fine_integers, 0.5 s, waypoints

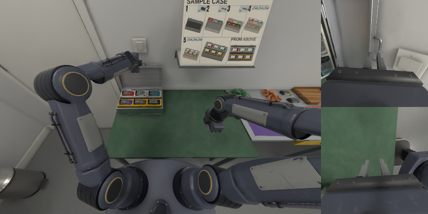R 319 -262 157, 0 0 -100, -100 0 0, 30. L 734 157 304, 83 1 -56, 56 1 83, 13. Base. Head 0 52. Camera 48 0 706, 61 0 -79, 0 -100 0
31936,-26189,15699,22201,-22193,-19,3007,73351,15713,30418,16219,16384,8708,1260,0,0,0,10,9090

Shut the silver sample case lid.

31926,-26176,15707,22200,-22193,-17,3007,75393,15688,31362,16218,16384,8708,1960,-2,6,1,13,9089
